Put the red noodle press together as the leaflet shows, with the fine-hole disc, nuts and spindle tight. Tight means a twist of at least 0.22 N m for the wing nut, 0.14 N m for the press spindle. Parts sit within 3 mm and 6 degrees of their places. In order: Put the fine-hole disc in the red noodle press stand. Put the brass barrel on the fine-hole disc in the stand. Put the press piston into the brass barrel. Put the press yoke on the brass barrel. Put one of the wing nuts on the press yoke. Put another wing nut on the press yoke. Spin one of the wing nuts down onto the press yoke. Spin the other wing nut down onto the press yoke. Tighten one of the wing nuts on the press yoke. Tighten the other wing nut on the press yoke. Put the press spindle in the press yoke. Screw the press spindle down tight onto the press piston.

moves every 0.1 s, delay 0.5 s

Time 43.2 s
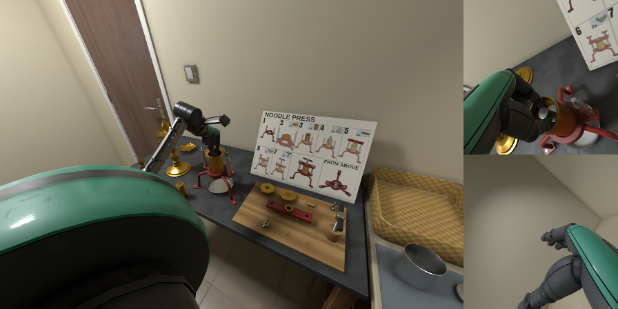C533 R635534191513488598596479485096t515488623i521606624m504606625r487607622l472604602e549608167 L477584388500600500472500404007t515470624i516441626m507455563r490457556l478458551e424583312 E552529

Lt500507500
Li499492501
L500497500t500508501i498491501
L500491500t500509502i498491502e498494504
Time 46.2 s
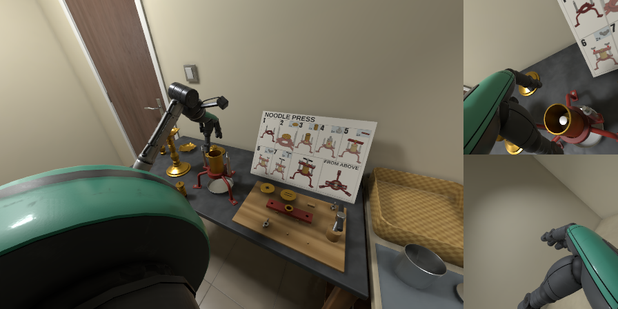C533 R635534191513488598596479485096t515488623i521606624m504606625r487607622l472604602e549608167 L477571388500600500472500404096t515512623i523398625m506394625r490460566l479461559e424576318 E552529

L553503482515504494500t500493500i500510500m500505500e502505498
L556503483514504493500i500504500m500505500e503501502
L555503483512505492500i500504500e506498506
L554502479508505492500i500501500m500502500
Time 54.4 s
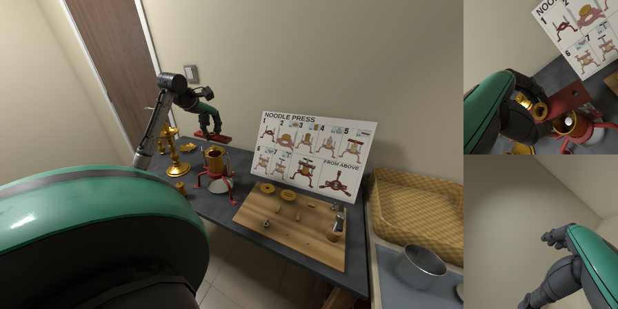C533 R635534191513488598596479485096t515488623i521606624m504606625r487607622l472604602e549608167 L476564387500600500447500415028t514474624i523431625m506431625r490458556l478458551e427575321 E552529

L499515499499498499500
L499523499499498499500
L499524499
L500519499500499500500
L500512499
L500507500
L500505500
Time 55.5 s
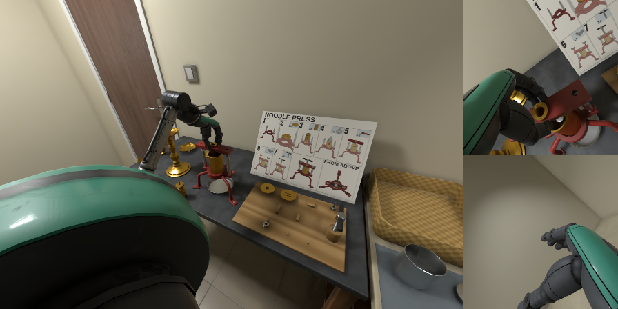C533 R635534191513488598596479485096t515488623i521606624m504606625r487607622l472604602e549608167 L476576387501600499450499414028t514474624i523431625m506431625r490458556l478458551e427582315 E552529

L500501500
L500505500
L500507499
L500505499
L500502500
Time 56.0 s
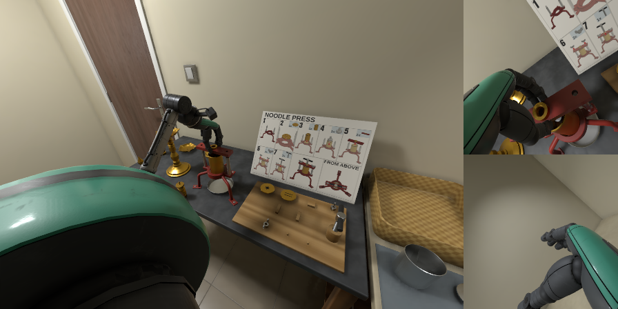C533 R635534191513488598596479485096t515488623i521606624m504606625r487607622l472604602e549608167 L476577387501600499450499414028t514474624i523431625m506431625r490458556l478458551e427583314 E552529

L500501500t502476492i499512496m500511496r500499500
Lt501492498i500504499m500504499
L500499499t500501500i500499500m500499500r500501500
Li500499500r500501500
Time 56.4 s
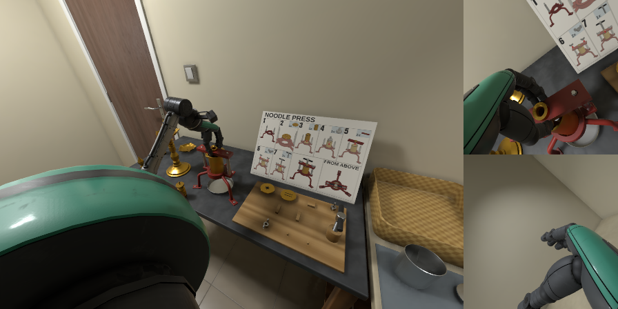C533 R635534191513488598596479485096t515488623i521606624m504606625r487607622l472604602e549608167 L476580387501600499450499414028t514474624i523431625m506431625r490458556l478458551e427584313 E552529

Lt500502500i500498500m500499500
Lt500503500i500498500m500498500
Lt500508500i500495500m500495500r500500501l500501501
Lt501508500i500494500m500493500r500501504
Lt501505500i500496500m500492500l501502505
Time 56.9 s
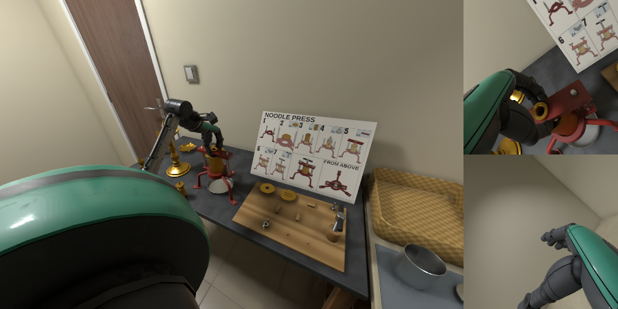C533 R635535191513488598596479485096t515488623i521606624m504606625r487607622l472604602e549608167 L476581387501600499450500414030t514475624i524430625m506429625r490458556l478458551e427585313 E552529

Li500499500m500494500r500501507l501501504
L500499500m500496500l501501506
L500494500m500502500r500500504
L500487500m500504500r500500502l501501503
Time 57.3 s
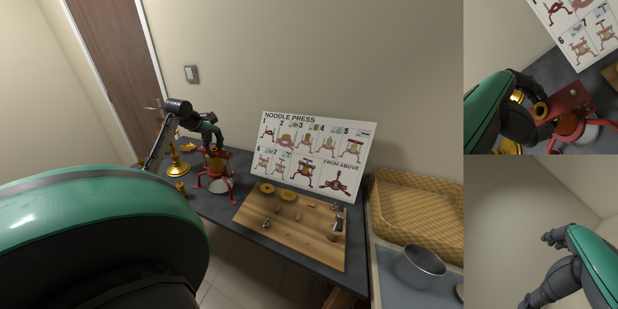C533 R635535191513488598596479485096t515488623i521606624m504606625r487607622l472604602e549608167 L476581387501600499450500414040t514480624i524425625m506426625r490458556l478459551e427585313 E552529

L500479500m500504500r500500502l500500502
L500476500l500500501
L500478500m500501500
L500484500
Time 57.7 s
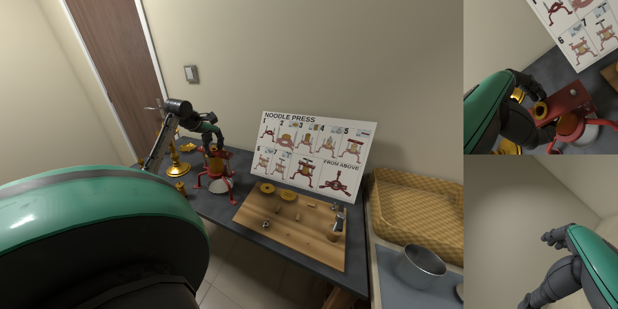C533 R635535191513488598596479485096t515488623i521606624m504606625r487607622l472604602e549608167 L476580387501600499450499414048t515483624i524423625m506419625r490460564l479460558e427585313 E552529

L500492500
hold
hold
hold
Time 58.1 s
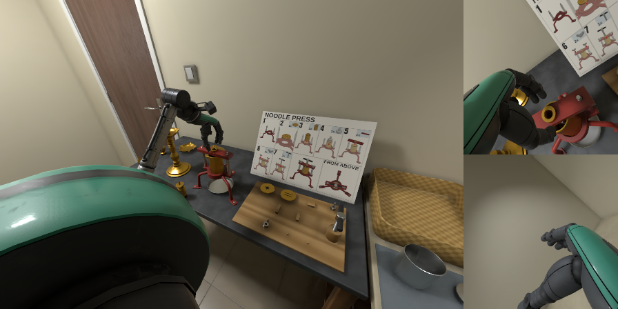C533 R635535191513488598596479485096t515488623i521606624m504606625r487607622l472604602e549608167 L476572387501600499450500414046t515483624i524423625m506423625r490460566l479461559e427581317 E552529

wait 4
L504497494502503500500t500496500i500504500m500504500
L510494487504507500500
L519499475509513499500t500497500i500501500m500501500
L526506466513518499500t501488498i499505499m500505498r500500498l500500499
L530514460515524499500t500500501i500501500m500501500r500501500l501500500
L530517460515527500500t500493499i500505499m500505499r500500499l500500499
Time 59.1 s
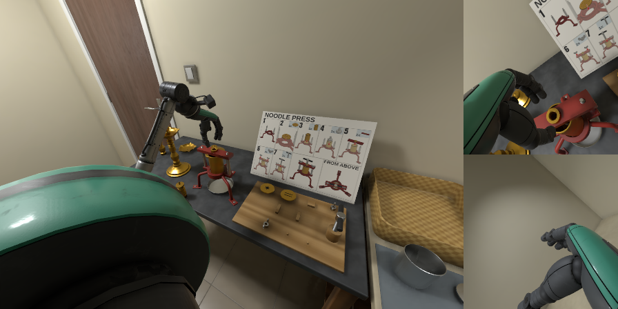C533 R635535191513488598596479485096t515488623i521606624m504606625r487607622l472604602e549608167 L476569387501600499450499414045t515483624i524423625m506423625r490460566l479461559e427579319 E552529

L529519462512530501500t499505501i501499501m500499501r500500501l500500501
L529519464509531502500
L529519465504532504500
L529519465501533505500i500499500
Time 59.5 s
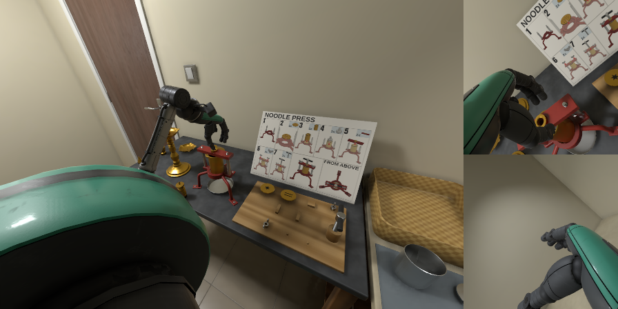C533 R635535191513488598596479485096t515488623i521606624m504606625r487607622l472604602e549608167 L485570377503599513434511426032t516475623i523428625m506428624r490460565l478461559e428588311 E552529

L528517466497533506500
L527518466495532507500
L527521468494532508500
L527525469493532508500
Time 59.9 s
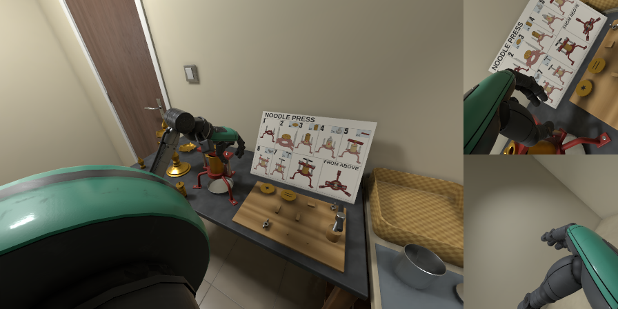C533 R635535191513488598596479485096t515488623i521606624m504606625r487607622l472604602e549608167 L495576364508596525412519456034t515477624i524428625m506429625r490460566l478461559e428594302 E552529

L525533471492531508500
L522539475491530507500
L516544482492526506500
L510543490494521505500
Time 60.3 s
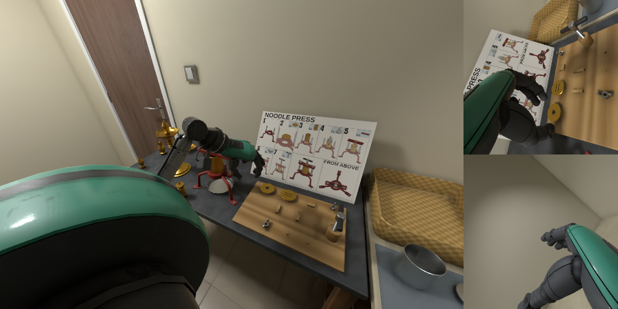C533 R635535191513488598596479485096t515488623i521606624m504606625r487607622l472604602e549608167 L506584350510598520401511499037t515479624i524427625m506428625r490460566l478461560e428592304 E552529

L505535495496514503500
L502523499498509502500
L500512500
hold
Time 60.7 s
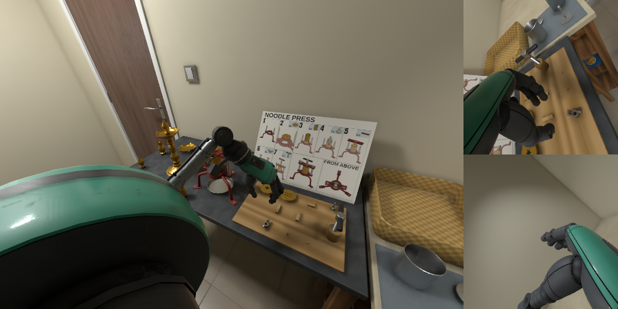C533 R635535191513488598596479485096t515488623i521606624m504606625r487607622l472604602e549608167 L516596337505600507408502540037t515479624i524427625m506428625r490460566l478461560e430588311 E552529

hold
hold
L498504502t500498500i500501500
L496510503500499500500t501494499i499503499m500502499r500500499l501500499
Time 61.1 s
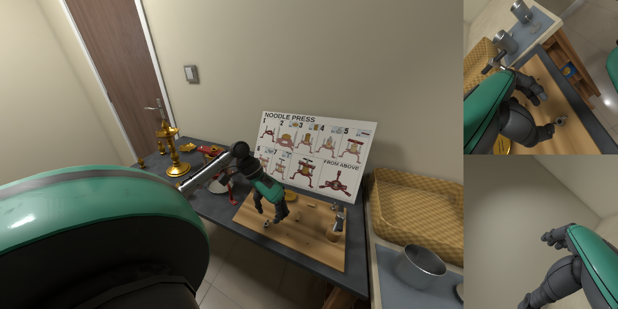C533 R635535191513488598596479485096t515488623i521606624m504606625r487607622l472604602e549608167 L519611334500600500420500560037t515479624i524427625m506428625r490460566l478461560e433588314 E552529

L496517503t500498500i500502500m500502500r500499500l501500500
L497520502t500497500m500501500r500500499
L499519501t500493499i500503500m500503500r500500498l500500498
L500515500t500499500i500501500m500500501r500501500l500501500
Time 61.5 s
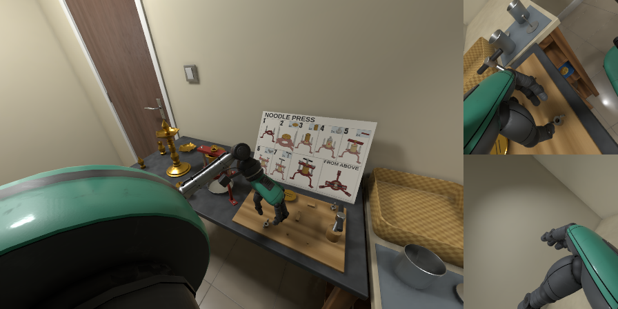C533 R635535191513488598596479485096t515488623i521606624m504606625r487607622l472604602e549608167 L519612334500600500420500560037t515479624i524427625m506428625r490460566l478461560e433588314 E552529

L500511500t500495499i500503499m500503499r500500499l500500499
L500509500t500504501i500500501m500500501r500500502l500500501
Li500500501
Lm500499501r500500501
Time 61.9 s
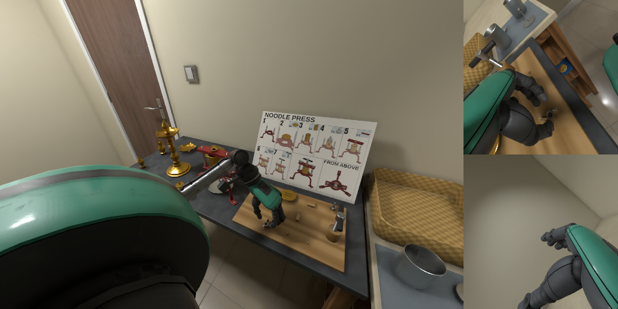C533 R635535191513488598596479485096t515488623i521606624m504606625r487607622l472604602e549608167 L518619336500600500420500560029t515474624i524430625m506430625r490460565l479461559e432590311 E552529

Li500499500
Lt500495500i500507500m500506500
hold
Li500507500m500506500
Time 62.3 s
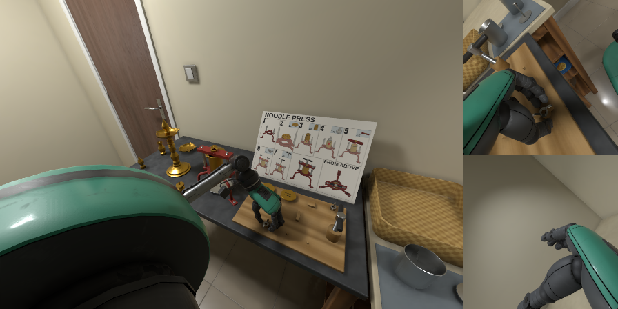C533 R635535191513488598596479485096t515488623i521606624m504606625r487607622l472604602e549608167 L518623336500600500420500560027t515473624i524432626m506431626r490460566l479461559e432590310 E552529

Lt500496500i500508499m500506499
Lt500496500i500507499m500506499
Lt500496500i500507500m500506500
Lt499500500i500505500m500505500
L500501500t500495499i499502499m500501499
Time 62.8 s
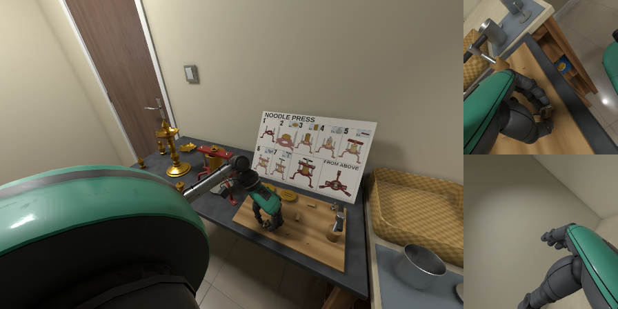C533 R635535191513488598596479485096t515488623i521606624m504606625r487607622l472604602e549608167 L518623336500600500420500560021t515471624i524436626m506435626r490460566l479461559e432590310 E552529

Lt501489496i498503497m500503497r500500497l500500498
Lt502483494i498504497m499504496l501500497
Lt502485495i499505498m499505497r500500497
Lt501487496i499507498m499507497r500500497l501499497
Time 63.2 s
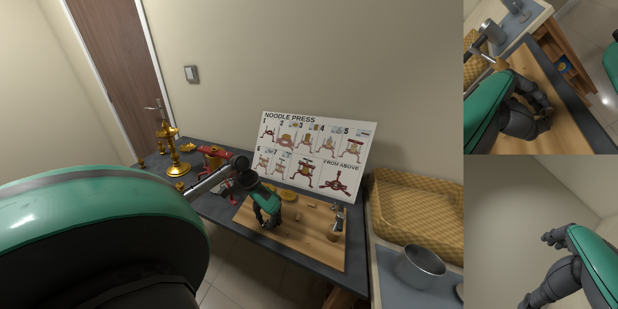C533 R635535191513488598596479485096t515488623i521606624m504606625r487607622l472604602e549608167 L518623336500600500420500560011t515468625i524443626m506441626r490460566l479461559e432590310 E552529

Lt500493498i499505498m500505498r500500497
Lm500506498r500500497l500500498
Li499504499r500500497l500500498
L500499500l500500498
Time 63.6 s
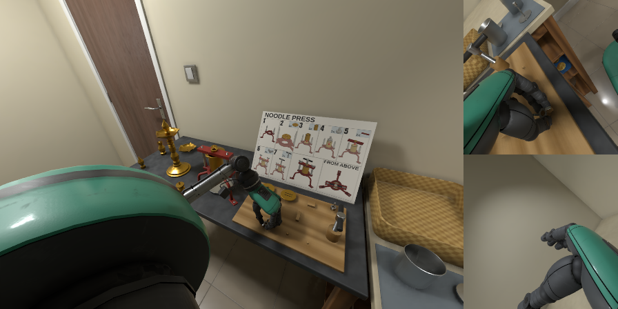C533 R635535191513488598596479485096t515488623i521606624m504606625r487607622l472604602e549608167 L518623336500600500420500560009t515466624i523444625m506441625r490460564l479461558e432590310 E552529

L500492500
L500483500500499499500m500505498r500499498l500499498
L500470500500494499500
L499460500500489500500
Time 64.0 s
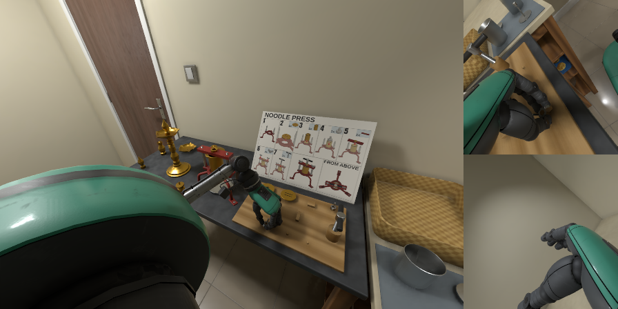C533 R635535191513488598596479485096t515488623i521606624m504606625r487607622l472604602e549608167 L518623336500600500420500560008t516466624i524445625m506441625r490460560l479460555e431590310 E552529

L499452500500484501500t499492498r499499499l500499499
L500449500500480500500t499490497m500506498
L499451501500477500500t500489497i499505498r500498499
L497454502499476500500t501487496m500507497
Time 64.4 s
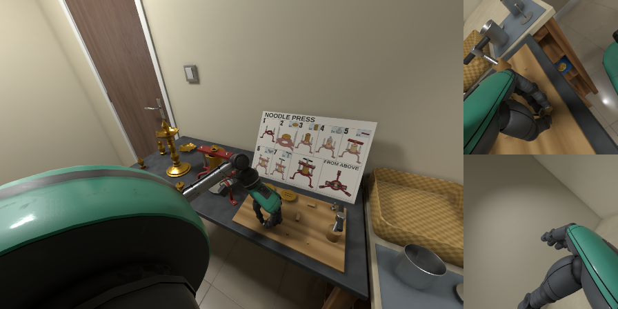C533 R635534191513488598596479485096t515488623i521606624m504606625r487607622l472604602e549608167 L518620336500600500420500559008t516466624i524445625m506442625r490460558l479460552e431590311 E552529

L494459506499476500500i499505498
L490463511500476500500i499506498m500508496e501496506
L485469516500476501500r499499500
L482474520500476501500
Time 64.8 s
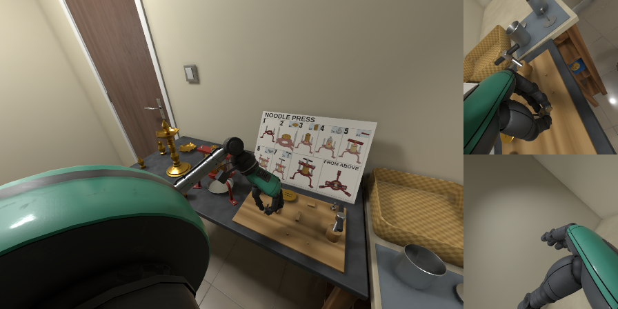C533 R635534191513488598596479485096t515488623i521606624m504606625r487607622l472604602e549608167 L518602336500600500409500542008t515466624i524445625m506441625r490459556l478458551e430587313 E552529

L480480523500476500500
L478486524500476500500
L477490525500476500500
L476492526500476501500
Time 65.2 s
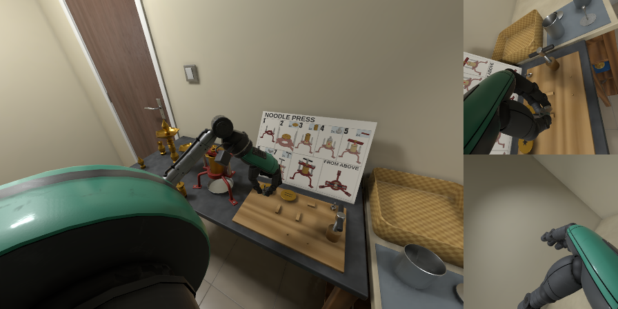C533 R635534191513488598596479485096t515488623i521606624m504606625r487607622l472604602e549608167 L515585338500600500400500509007t515466624i524445625m506441625r490457556l478458551e430585315 E552529

L476494526500476501500
L477494526500476501500
L477495526500476501500
L476495526500476500500
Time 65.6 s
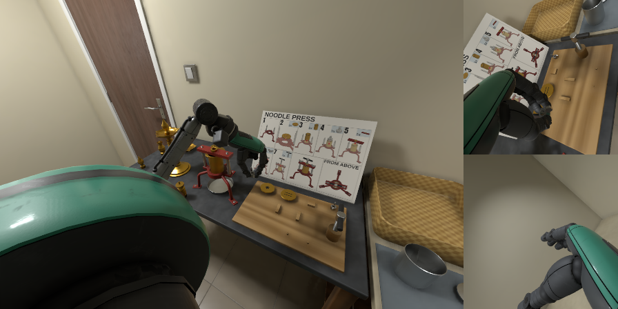C533 R635534191513488598596479485096t515488623i521606624m504606625r487607622l472604602e549608167 L507576347501600500403501476007t515466624i524446625m506442625r490457556l478458551e428584315 E552529

L475494527500476500500
L475494527500476501500
L474494528500476501500
L474494529500476501500
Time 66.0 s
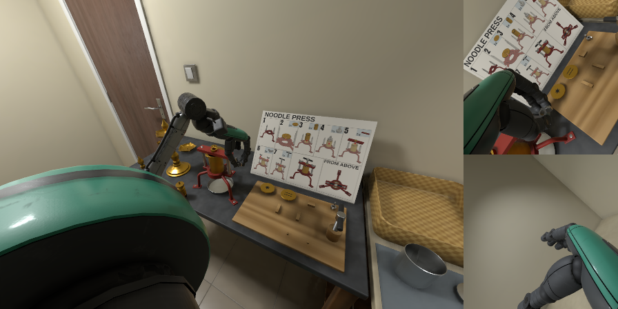C533 R635534191513488598596479485096t515488623i521606624m504606625r487607622l472604602e549608167 L498573357500600500417500445007t515466624i524446625m506442625r490457556l478458551e427584313 E552529

L472494531501476501500
L471493533501477501500
L469495534500478500500
L469496535500479500500
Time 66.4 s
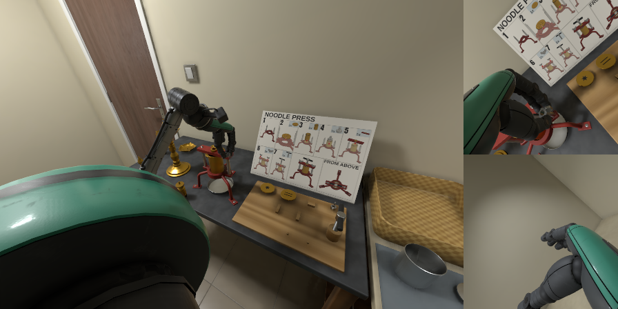C533 R635534191513488598596479485096t515488623i521606624m504606625r487607622l472604602e549608167 L488571368501600499440500420007t515466624i524446625m506442625r490457556l478458551e426583314 E552529

L472501531501483501500
L478504525501487501500
L486509515501492501500
L492510508500495501500
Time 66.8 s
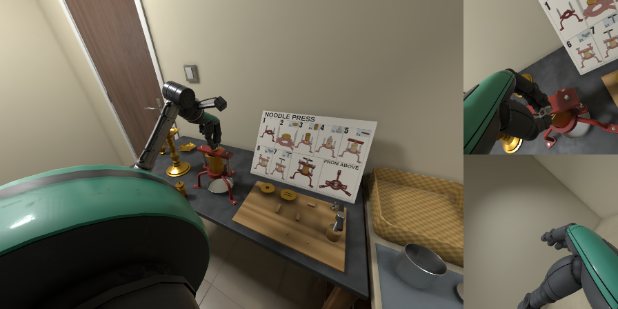C533 R635534191513488598596479485096t515488623i521606624m504606625r487607622l472604602e549608167 L477569380500600500469500405007t515466624i524446625m506442625r490457556l478458551e425579316 E552529

L497508503t500490497i498504498m500507497
L499503501500499500500t500492498i499503499m500506498
L501501500501500500500
hold
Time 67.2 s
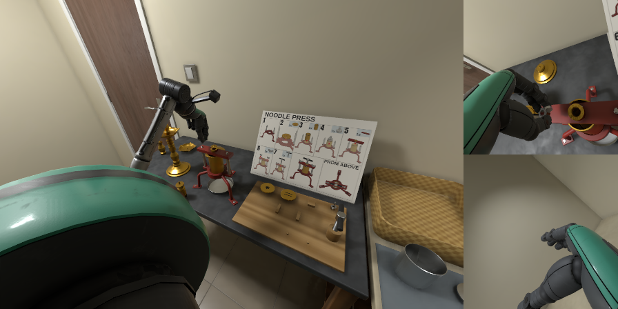C533 R635534191513488598596479485096t515488623i521606624m504606625r487607622l472604602e549608167 L466569393500600499493500400007t515466624i524446625m506442625r490457556l478458551e424576318 E552529

hold
L501502501
L501506502
L501508501
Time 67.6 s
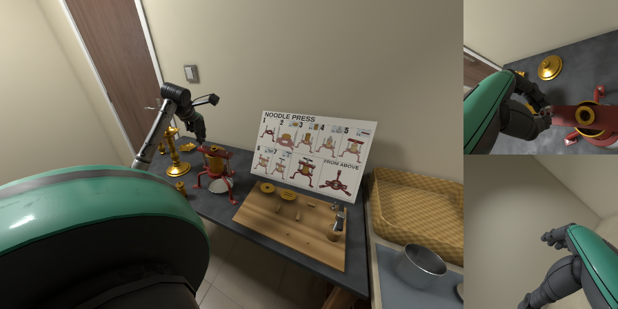C533 R635534191513488598596479485096t515488623i521606624m504606625r487607622l472604602e549608167 L464572395500600499498499400008t515466624i524446625m506442625r490457556l478458551e424577318 E552529

L501507501
L501505500
L500505500
hold
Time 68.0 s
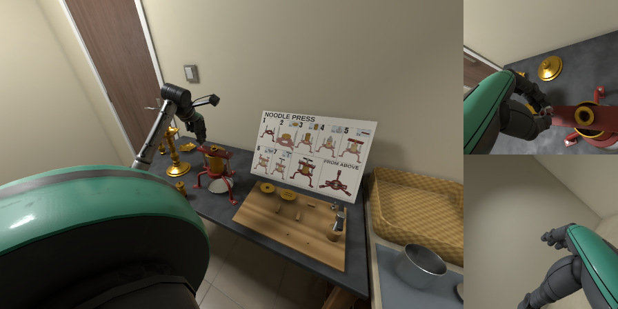C533 R635534191513488598596479485096t515488623i521606624m504606625r487607622l472604602e549608167 L464572395500600500498500400008t515466624i524446625m506442625r490457556l478458551e424577318 E552529

L500501500500502500500
L500501500500510500500t500489497m500507497e497500497
L500501500499521500500t500491498m500506497
L499501499499535500500t500490497
